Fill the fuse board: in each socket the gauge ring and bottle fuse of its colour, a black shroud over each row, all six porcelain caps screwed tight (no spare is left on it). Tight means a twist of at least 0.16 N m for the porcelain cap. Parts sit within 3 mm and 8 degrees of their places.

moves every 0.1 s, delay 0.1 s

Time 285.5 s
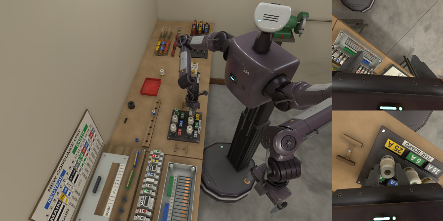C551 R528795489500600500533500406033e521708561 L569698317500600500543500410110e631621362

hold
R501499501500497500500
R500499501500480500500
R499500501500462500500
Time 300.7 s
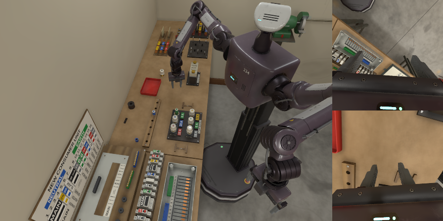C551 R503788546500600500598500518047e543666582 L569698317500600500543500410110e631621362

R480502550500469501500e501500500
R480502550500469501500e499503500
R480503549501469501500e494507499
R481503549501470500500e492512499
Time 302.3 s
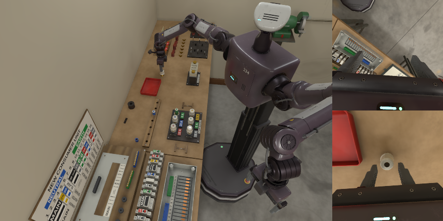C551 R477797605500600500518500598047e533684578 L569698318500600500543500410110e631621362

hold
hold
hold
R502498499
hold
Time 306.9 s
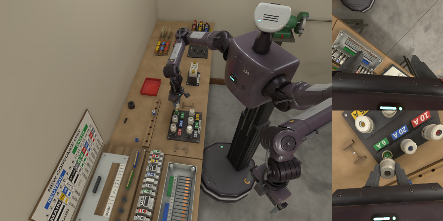C551 R503782493500600500440500420033e518698563 L569699317500600500543500409110e631621362

hold
hold
hold
hold
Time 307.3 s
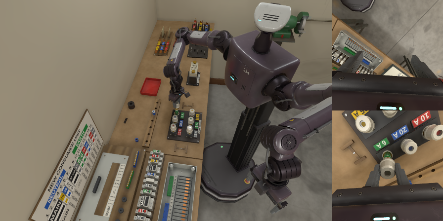C551 R503782494500600500440499420033e518697564 L569698317500600500543500410110e631621362

R501500501
hold
hold
hold
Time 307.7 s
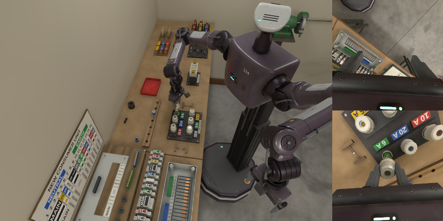C551 R503782494500600500440499420033e519697564 L569698317500600500543500410110e631621362

hold
R500502501
R500505502
R501511502e497499496
R501516502e495497495
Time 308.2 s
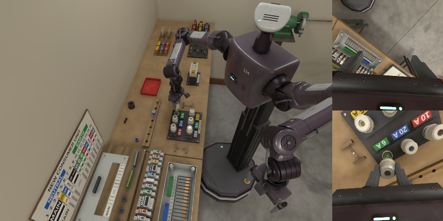C551 R503783494500600500440500420033e519698564 L569698317500600500543500410110e631621362

R500517501500500500500e495499496
R501515501
R501510501
R501506501
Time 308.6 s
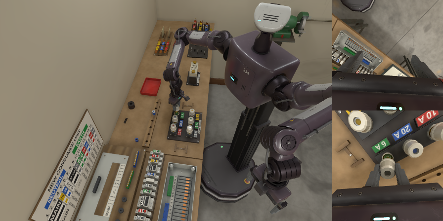C551 R502790494500600500440500420033e517697562 L569698317500600500543500410110e631621362

hold
R501500501
hold
hold
R501503500
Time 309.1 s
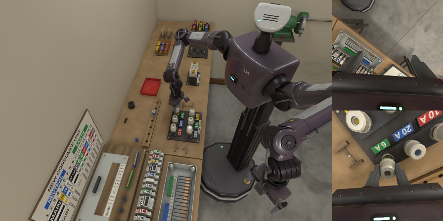C551 R502792494500600500440500420033e517698562 L569698317500600500543500410110e631621362

R501507500
R501508500
R501507501500503500500
R501504501500519500500
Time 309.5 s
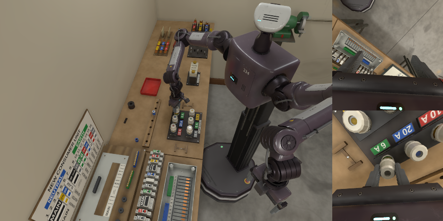C551 R502795494500600500440500420033e517699562 L569698317500600500543500410110e631621362

R501501501500537500500
R501501501500548500500
R501501501500553500500
R501501501500555500500
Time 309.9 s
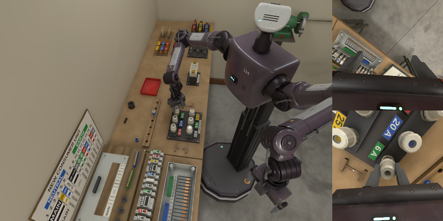C551 R502795494500600500410500456033e518700562 L569698317500600500543500410110e631621362

R501501501500555500500
R501501501500556500500
R501501501500556500500
R501501501500555500500
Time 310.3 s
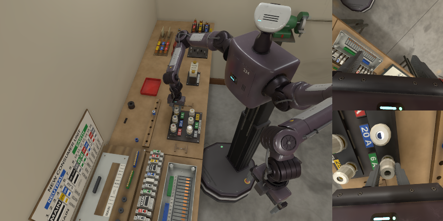C551 R502796494500600500407500537033e519702562 L569698317500600500543500410110e631621362

R501501501500555500500
R501501501500556500500
R501501501500556500500e500501499
R501501501500555500500
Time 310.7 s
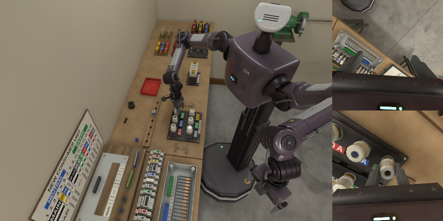C551 R502796494500600500465500594033e520704562 L569698317500600500543500410110e631621362

R501501501500555500500
R501500501500555500500
R501500501500556500500
R501500501500556500500
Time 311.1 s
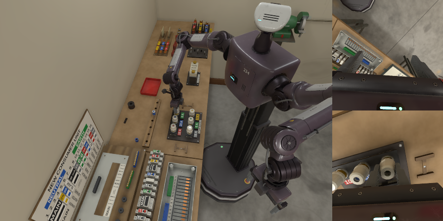C551 R502796494500600500546500589033e520704562 L569698317500600500543500410110e631621362

R501500501500555500500
R501500501500554500500
R501500501500555500500
R501500501500555500500
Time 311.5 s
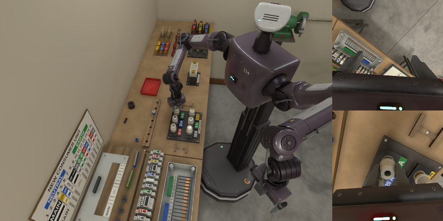C551 R502796494500600500597500525033e522706562 L569698317500600500543500410110e631621362

R501500501500555500500
R501500501500555500500
R501500501500555500500e499501499
R501500501500555500500e496496499
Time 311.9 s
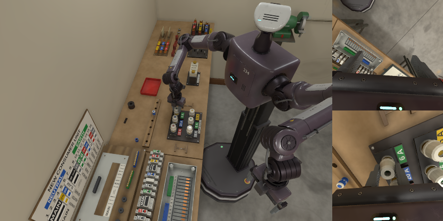C551 R502796494500600500583500445033e523708562 L569698317500600500543500410110e631621362

R501500501500554500500
R501500501500551500500
R501500501500545500510
R501500501500527500508
